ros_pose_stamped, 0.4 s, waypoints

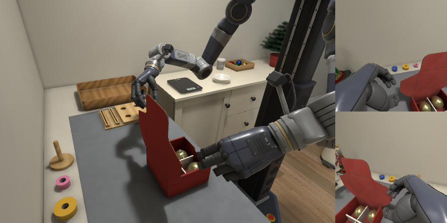R 561 -78 203, 5 69 -72, 99 8 15, 29, tips 15 25 124, 24 69 125, 6 69 125, -10 40 66, -21 39 59. L 563 259 231, 15 -58 -80, -99 -7 -13, 25, tips 15 -26 124, 24 -65 125, 6 -67 125, -10 -40 66, -22 -39 60. Base. Camera 812 503 545, -42 -75 -51, -88 48 3
right_pose: {position: {x: 0.5610, y: -0.0776, z: 0.2029}, orientation: {x: -0.607, y: -0.700, z: -0.302, w: 0.223}}
right_gripper: {position: 0.0288}
right_thumb: {thumb_x: 0.0152, thumb_y: 0.0252, thumb_z: 0.1241}
right_index: {index_x: 0.0237, index_y: 0.0687, index_z: 0.1254}
right_middle: {middle_x: 0.0063, middle_y: 0.0693, middle_z: 0.1252}
right_ring: {ring_x: -0.0098, ring_y: 0.0403, ring_z: 0.0657}
right_little: {little_x: -0.0210, little_y: 0.0391, little_z: 0.0591}
left_pose: {position: {x: 0.5628, y: 0.2585, z: 0.2314}, orientation: {x: 0.681, y: -0.660, z: 0.271, w: 0.164}}
left_gripper: {position: 0.0247}
left_thumb: {thumb_x: 0.0151, thumb_y: -0.0263, thumb_z: 0.1245}
left_index: {index_x: 0.0239, index_y: -0.0654, index_z: 0.1255}
left_middle: {middle_x: 0.0058, middle_y: -0.0666, middle_z: 0.1255}
left_ring: {ring_x: -0.0098, ring_y: -0.0399, ring_z: 0.0663}
left_little: {little_x: -0.0216, little_y: -0.0388, little_z: 0.0597}
base: {forward: 0.0000, left: 0.0000, turn_left: 0.000}

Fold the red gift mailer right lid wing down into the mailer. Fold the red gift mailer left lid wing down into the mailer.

right_pose: {position: {x: 0.5877, y: -0.0866, z: 0.2182}, orientation: {x: -0.673, y: -0.595, z: -0.346, w: 0.272}}
right_gripper: {position: 0.0238}
right_thumb: {thumb_x: 0.0152, thumb_y: 0.0288, thumb_z: 0.1237}
right_index: {index_x: 0.0237, index_y: 0.0645, index_z: 0.1249}
right_middle: {middle_x: 0.0063, middle_y: 0.0658, middle_z: 0.1246}
right_ring: {ring_x: -0.0098, ring_y: 0.0395, ring_z: 0.0658}
right_little: {little_x: -0.0208, little_y: 0.0394, little_z: 0.0595}
left_pose: {position: {x: 0.5910, y: 0.2513, z: 0.2257}, orientation: {x: 0.688, y: -0.588, z: 0.335, w: 0.260}}
left_gripper: {position: 0.0223}
left_thumb: {thumb_x: 0.0150, thumb_y: -0.0286, thumb_z: 0.1240}
left_index: {index_x: 0.0234, index_y: -0.0655, index_z: 0.1254}
left_middle: {middle_x: 0.0068, middle_y: -0.0651, middle_z: 0.1255}
left_ring: {ring_x: -0.0098, ring_y: -0.0409, ring_z: 0.0663}
left_little: {little_x: -0.0214, little_y: -0.0388, little_z: 0.0595}
base: {forward: 0.0001, left: -0.0001, turn_left: 0.000}
